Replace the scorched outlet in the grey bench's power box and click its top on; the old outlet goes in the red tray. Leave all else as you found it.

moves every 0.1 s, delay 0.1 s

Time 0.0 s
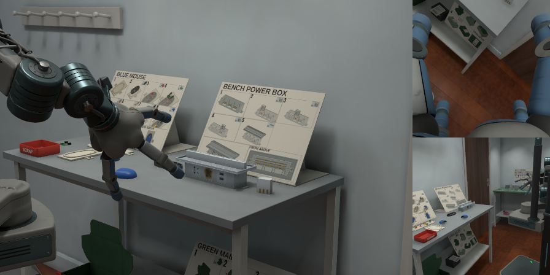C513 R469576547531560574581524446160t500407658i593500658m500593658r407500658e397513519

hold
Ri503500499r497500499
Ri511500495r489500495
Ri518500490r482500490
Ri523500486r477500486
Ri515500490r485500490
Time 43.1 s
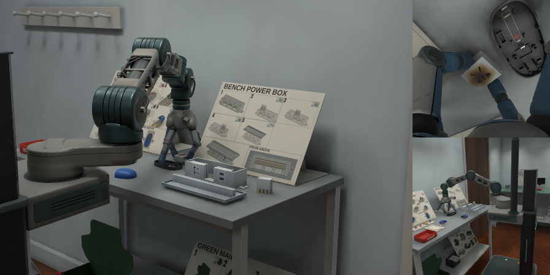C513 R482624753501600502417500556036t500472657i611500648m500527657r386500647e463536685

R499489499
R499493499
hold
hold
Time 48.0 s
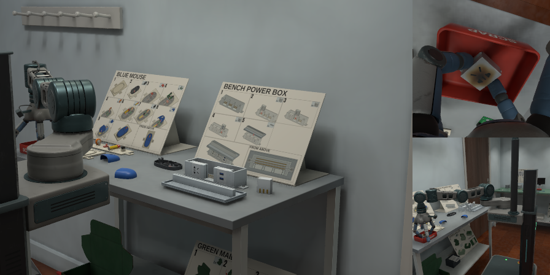C513 R352626788500600500468500595037t500472657i613500646m500528658r385500646e380569722

Rt500494500m500505500
Rt500493500i505500497m500508500r496500497
Rt500496500i508500494r493500494
Ri509500493m500504500r492500493
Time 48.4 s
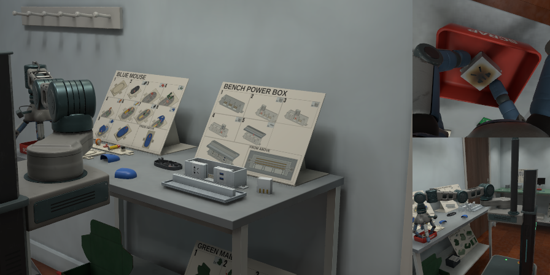C513 R352627788500600500468500595047t500466657i613500647m500532658r386500646e380570722

Ri507500494
Ri505500496r496500496
Re504503501
Rr498500498e507503502
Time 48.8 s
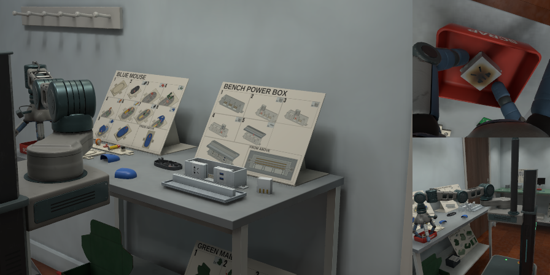C513 R352627788500600500468500595053t500464657i622500639m500536658r378500640e380570722

R500494500
R500483500e508482503
R502471499500501500500
R505462497500502501500
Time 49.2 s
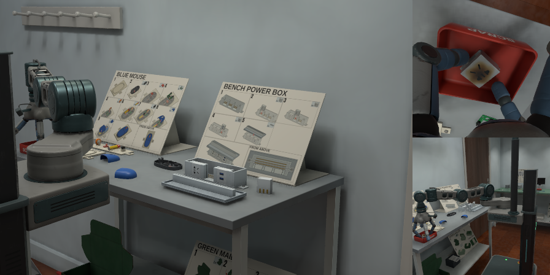C513 R352624788500600500468500595053t500464657i624500638m500536658r376500638e381566723

R512463492501507501500
R524471485503514502500e539448481
R540480478504521503500e553443469
R546486469505526504500e557461459
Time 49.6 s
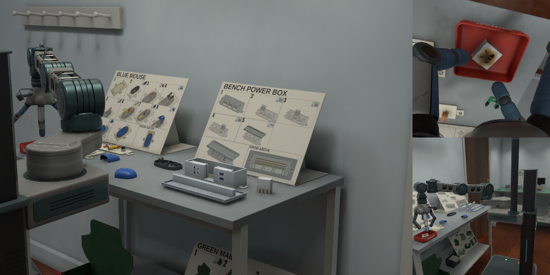C513 R357610786499600502478497598053t500464657i624500638m500536658r376500638e389552720

R549494468505528505500
R550497469505529505500
R549497469504529505500
R549497468504528504500
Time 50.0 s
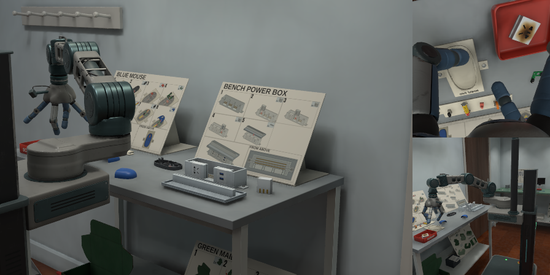C513 R377607774496599512518489598053t500464657i624500638m500536658r376500638e412539701

R549497469505528504500
R550497470505528504500e529484451
R550497470504528504500
R549498470503528504500
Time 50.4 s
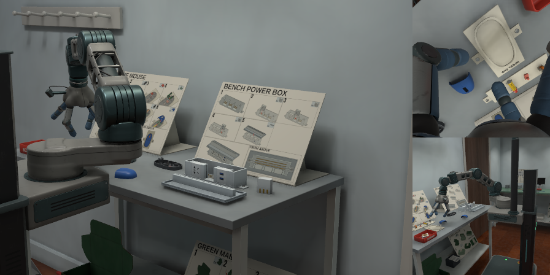C513 R397605761496598521557484581053t500464657i624500638m500536658r376500638e426530681

R549498470503529504500
R549498470502529504500
R549498470502528504500
R549499471502528504500
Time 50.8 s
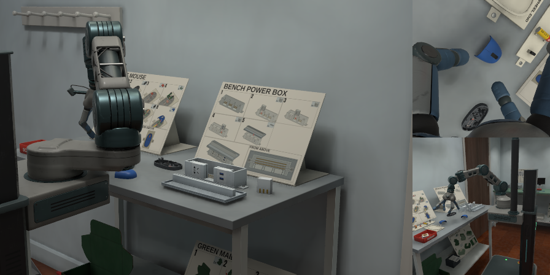C513 R420604747501596527588486545053t500464657i624500638m500536658r376500638e435521659

R549499470501528504500e515482472
R549499470501528505500e517480475
R549499471500529505500t500504500m500494500e515486476
R549499471500529505500
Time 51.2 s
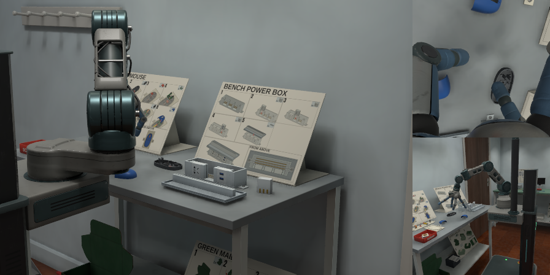C513 R441604734506596528600492505053t500464657i624500638m500536658r376500638e442514648

R549499471499528505500t500504500
R549500471499528505500t500504500m500495500
R549500471499528506500t500504500
R549500471499529506500t500502500i499500501m500496499r502500502
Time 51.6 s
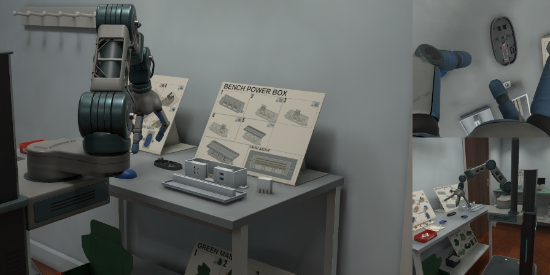C513 R462604722510596524593500464040t500470657i624500638m500529658r376500638e447512639

R549500471498529506500t500502500i500500499m500499500r499500500e514502487
R549501471498528507500e516505489
R549501471498528507500i501500499r499500499
R550502471497528508500
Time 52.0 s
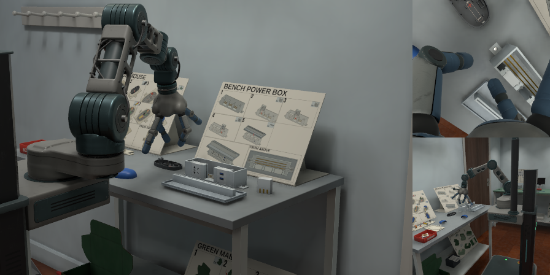C513 R482604709509598518570507429036t500472657i623500638m500528658r376500638e454513634

R550502472497528508500
R550501472497528508500
R549501471497528508500
R549502471497528509500e531512496
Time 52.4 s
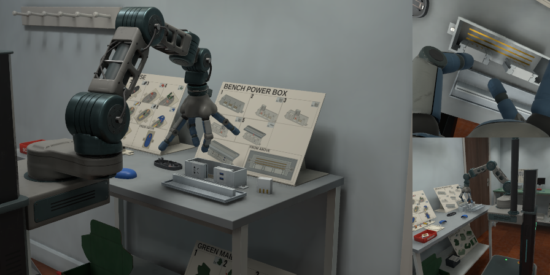C513 R503604697503599511534510407036t500472657i624500638m500528658r376500638e466516632

R549503471496527509500e533515497
R550502471496527509500e536517497
R550502471497528509500
R549503471497528509500
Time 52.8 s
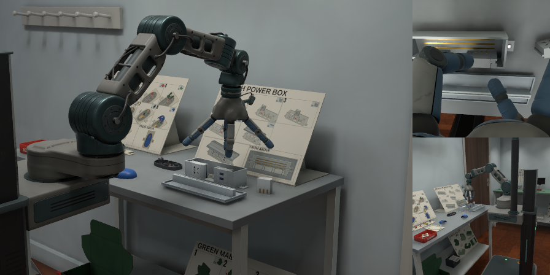C513 R524605684493600507493506400036t500472657i624500638m500528658r376500638e481522631

R544502474497525508500
R534501480498519506500
R522501486499512503500
R510500493499506501500
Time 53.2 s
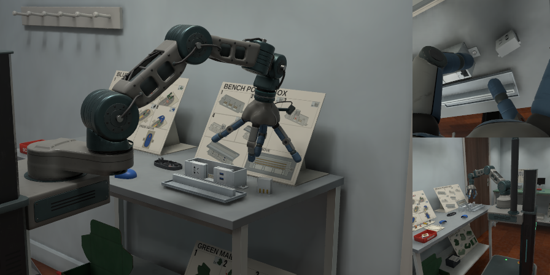C513 R539606675485599507464501407036t500472657i624500638m500528658r376500638e492526631

hold
hold
R500500500
R501501499t500502500m500497500
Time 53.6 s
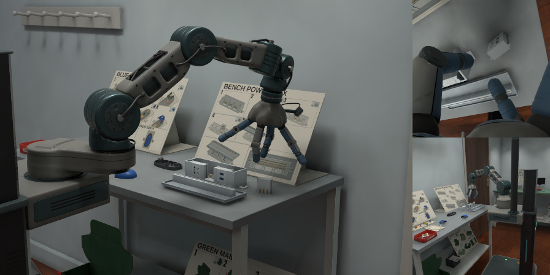C513 R541606674485599507459500409036t500472657i624500638m500528658r376500638e494526631

R503506496i498500502m500496499r501500501e501498502
R506513492t500502500i499500500m500498500r501500500e502498501
R507520489500501500500i498500502m500497499r501500501
R507523489i501500499m500500501r500500499
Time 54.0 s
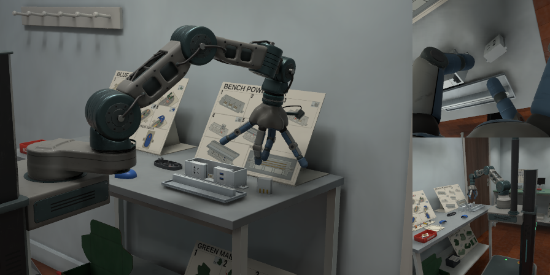C513 R543610671485599507459500409031t500475657i623500639m500525657r377500639e495526631

R505523492m500501500
R502521498m500501500
R500519500
R500516500
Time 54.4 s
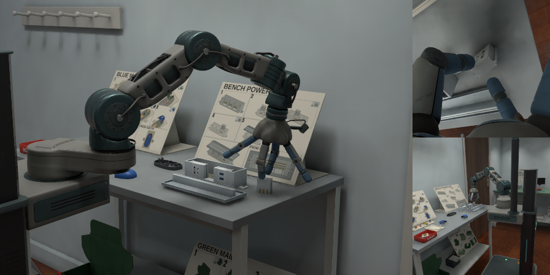C513 R545618669485599507458500409031t500475657i624500638m500525657r376500638e497529631

R500510500
hold
hold
hold
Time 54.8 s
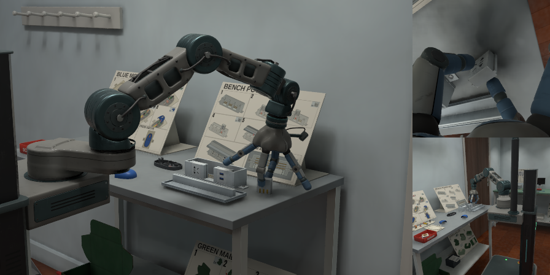C513 R544623669485599507458500409031t500475657i624500638m500525657r376500638e497531631

R500501500t500504500m500495500
R500502500
Rt500504500
Rt500504500m500495500
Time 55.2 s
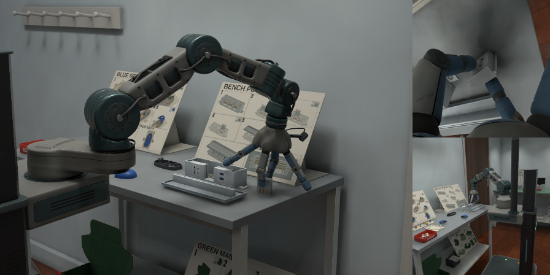C513 R545623669485599507458500409024t500478657i624500638m500521657r376500638e497531631

Rt500504500m500495500
Rt500505500m500495500
Rt500501500m500499500
Rt500501499i498500502m500497498r502500501
Ri496500503r503500503
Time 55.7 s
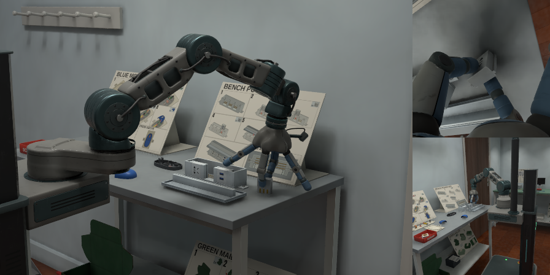C513 R545623669485599507458500409017t500482658i624500638m500518658r376500638e497531631

Rt500503499m500495498r504500504
R500499500i496500503r506500505
R500498500i496500503m500496499r503500503
R500497500
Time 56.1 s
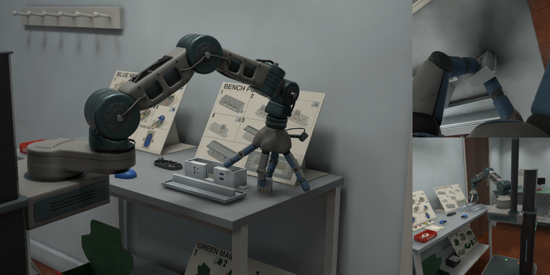C513 R545623669485599507458500409017t500482658i619500642m500517658r381500643e497531631

R500491500t500503499i497500502r502500501
R500481500i498500502r500500499
R499469500500499500500r501500500
R497459501500496499500r501500501e491486496
